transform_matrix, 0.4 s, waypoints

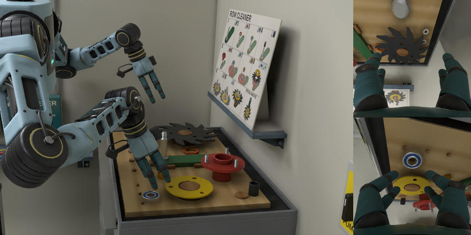R 381 -183 83, 39 7 -92, -17 98 0, 51, tips 19 -34 131, 19 34 131, -19 34 131, -19 -34 131. L 442 276 185, 43 0 -91, -1 100 0, 112, tips 19 66 131, 19 -66 131, -19 -66 131, -19 66 131. Base. Camera 217 -1198 563, 19 93 -30, 98 -19 4
right matrix: -0.905 -0.173 0.388 0.381 -0.159 0.985 0.069 -0.183 -0.395 0.001 -0.919 0.083; gripper: 0.051; thumb: 0.019 -0.034 0.131; index: 0.019 0.034 0.131; middle: -0.019 0.034 0.131; ring: -0.019 -0.034 0.131
left matrix: -0.905 -0.006 0.425 0.442 -0.006 1.000 0.002 0.276 -0.425 -0.001 -0.905 0.185; gripper: 0.112; thumb: 0.019 0.066 0.131; index: 0.019 -0.066 0.131; middle: -0.019 -0.066 0.131; ring: -0.019 0.066 0.131
base: 0.000 0.000 0.000

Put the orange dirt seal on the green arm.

right matrix: -0.878 -0.182 0.442 0.381 -0.164 0.983 0.079 -0.182 -0.449 -0.003 -0.894 0.045; gripper: 0.056; thumb: 0.019 -0.036 0.131; index: 0.019 0.036 0.131; middle: -0.019 0.036 0.131; ring: -0.019 -0.036 0.131
left matrix: -0.905 -0.006 0.425 0.442 -0.006 1.000 0.002 0.276 -0.425 0.000 -0.905 0.185
